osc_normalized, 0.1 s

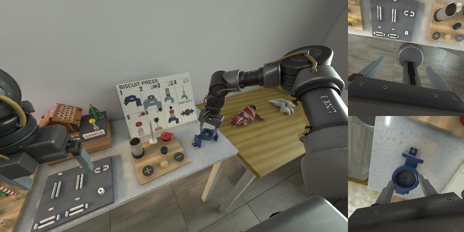R 537 -355 923, 0 0 -100, 79 61 0, 63. L 343 174 1153, 0 0 -100, 0 -100 0, 110. Base. Camera 131 -27 1439, 73 -24 -64, -31 -95 0

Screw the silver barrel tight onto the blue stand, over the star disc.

[0.000, 0.020, 0.031, 0.000, 0.000, 0.000, -0.15, 0.000, 0.000, 0.000, 0.000, 0.000, 0.000, -1.00, 0.000, 0.000, 0.000]
